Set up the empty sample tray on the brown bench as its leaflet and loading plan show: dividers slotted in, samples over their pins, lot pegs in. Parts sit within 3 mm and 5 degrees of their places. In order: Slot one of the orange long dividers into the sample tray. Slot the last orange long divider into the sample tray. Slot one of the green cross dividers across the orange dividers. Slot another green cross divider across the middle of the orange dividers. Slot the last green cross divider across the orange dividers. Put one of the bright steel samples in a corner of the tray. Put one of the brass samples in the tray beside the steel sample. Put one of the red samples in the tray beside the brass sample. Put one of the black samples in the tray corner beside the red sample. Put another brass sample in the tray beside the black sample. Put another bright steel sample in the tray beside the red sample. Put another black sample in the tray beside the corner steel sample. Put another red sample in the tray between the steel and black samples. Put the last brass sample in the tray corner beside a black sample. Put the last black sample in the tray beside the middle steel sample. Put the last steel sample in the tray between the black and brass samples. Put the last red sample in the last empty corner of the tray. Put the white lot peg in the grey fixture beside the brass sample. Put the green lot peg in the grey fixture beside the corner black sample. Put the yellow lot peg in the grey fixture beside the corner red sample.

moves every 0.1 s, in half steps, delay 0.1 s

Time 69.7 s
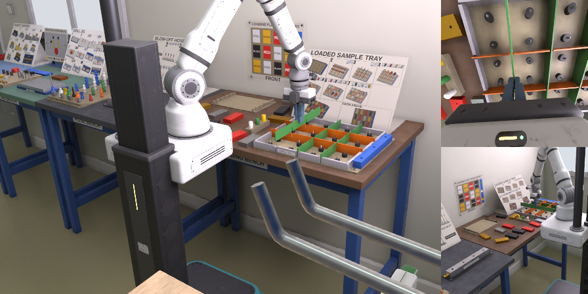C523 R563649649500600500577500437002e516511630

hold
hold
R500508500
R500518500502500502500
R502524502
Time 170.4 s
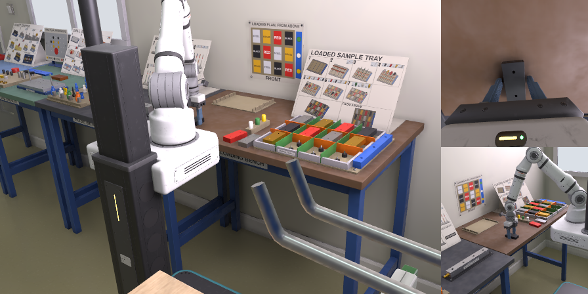C523 R460665706501600500582499442054e456522663

hold
hold
R500498498500500500460
R500498498500500500460
R500500500500500500460
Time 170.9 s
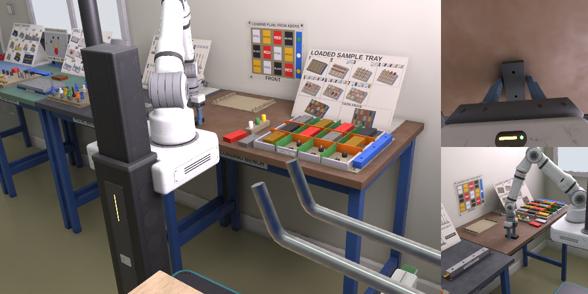C523 R460665706501600500582500442051e456522663

R500500500500500500460
R500500500500500500490
R500500500500500500490
R500490500500500500490
R502472500
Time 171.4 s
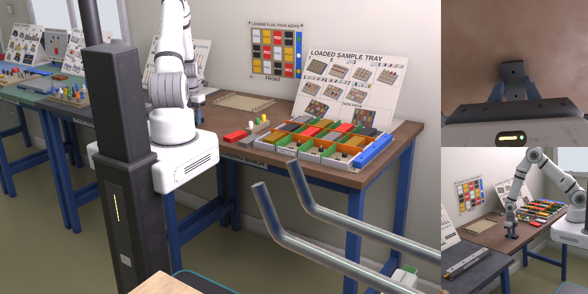C523 R460665706500600500582500442042e457522663

R509448491
R524424478
R543422462
R562438446500502500500
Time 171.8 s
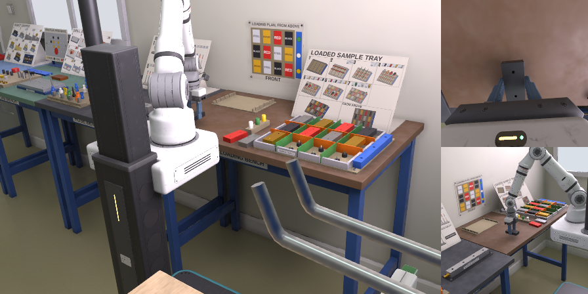C523 R463656704500600500582500442042e458516656

R575462435
R580480431500502500500
R582490431
R582494429
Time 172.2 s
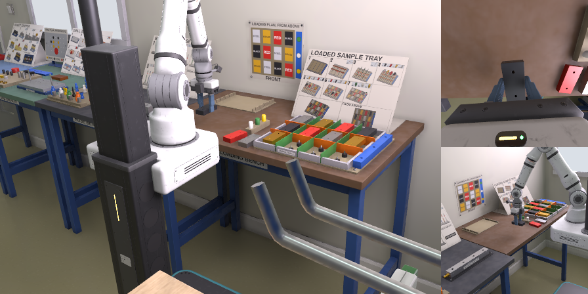C523 R478647691500600501581500441042e465508643

R582496429498502500500
R584498428
R584498430500502498500
R582498429500502498500
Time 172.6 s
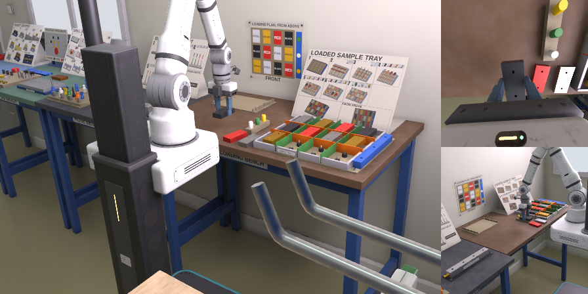C523 R495646676499600500580501441042e474505635

R582498429
R584498428500502500500
R584498430
R584496428498502498500
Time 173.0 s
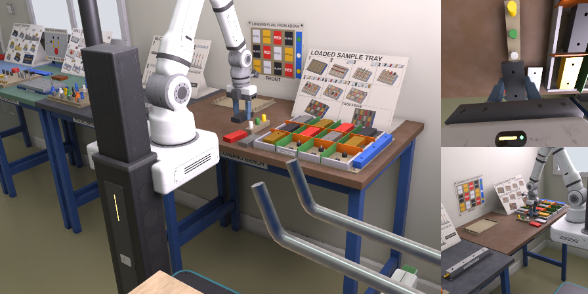C523 R511646662500600501580501440042e483505627

R584496428498502498500
R584498430
R584498430500502498500
R584496428
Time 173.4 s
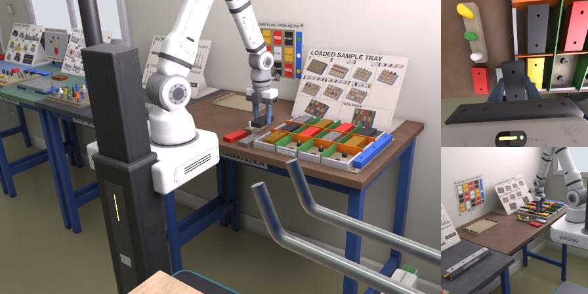C523 R531646645500600500579501439042e492506619

R584496428500502500500
R584498430498502500500
R586498430
R584498428500502498500
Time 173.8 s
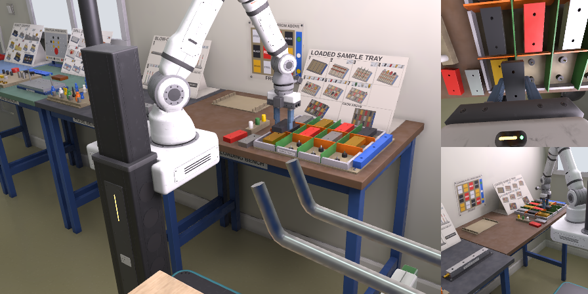C523 R549646629500600501578501438042e501508611

R582500431
R577506435
R566512448
R549518462
